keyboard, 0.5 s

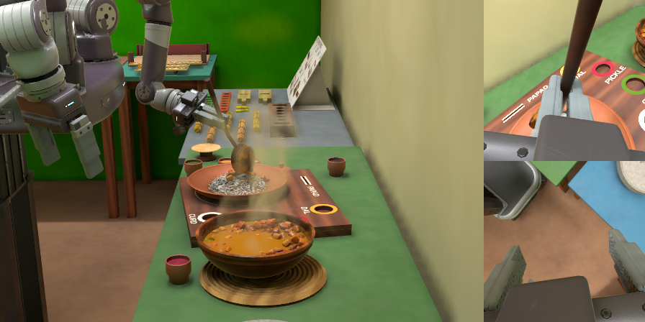R -272 330 1056, 17 96 22, 78 1 -63, 94. L -59 453 1768, 86 26 -44, -51 44 -74, 10. Base. Camera 685, -1 30 95, 100 2 0

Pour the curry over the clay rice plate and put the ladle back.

L> a30 f11 w22 k12 q2 l16 x10
